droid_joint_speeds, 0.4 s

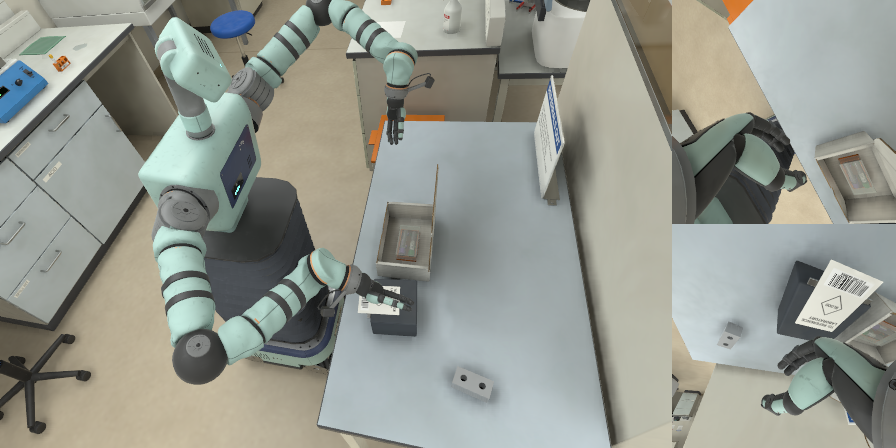R joints 65 77 -71 126 34 -71 -36, 561 -271 969, 95 -30 4, 18 46 -87, 40, tips 13 13 105, 18 65 106, 3 66 105. L joints 119 77 -114 101 -69 80 -59, 487 214 1016, 14 -78 -61, 40 -52 76, 40, tips 12 -13 105, 18 -66 105, 3 -65 105. Torso joints 224. Base. Camera 620 -648 1762, -25 57 -78, 96 22 -16

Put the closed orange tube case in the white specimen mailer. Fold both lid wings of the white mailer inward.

[0.31, -0.25, 0.06, -0.15, 1.05, -0.48, 0.20, 0.50, 0.000, 0.000, 0.000, 0.000, 0.000, 0.000, 0.000, 0.000, 0.000, 0.05, -0.12, -0.12, -0.13, 0.18, 0.01, 0.58, 0.51, 0.000, 0.000, 0.000, 0.000, 0.000, 0.000, 0.000, 0.000, 0.000, -0.005, 0.000, 0.000, 0.000]
